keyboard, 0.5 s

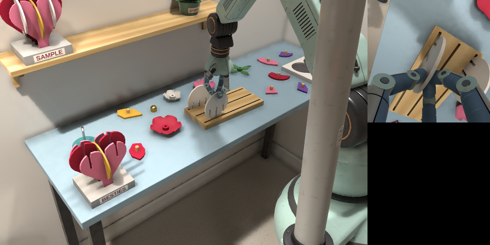R 121 659 1074, 0 100 0, -57 0 82, 1, tips 0 -12 145, 5 4 145, -7 5 144. Base. Camera 1545, 0 59 81, 100 -1 0

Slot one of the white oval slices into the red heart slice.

> r44 x1
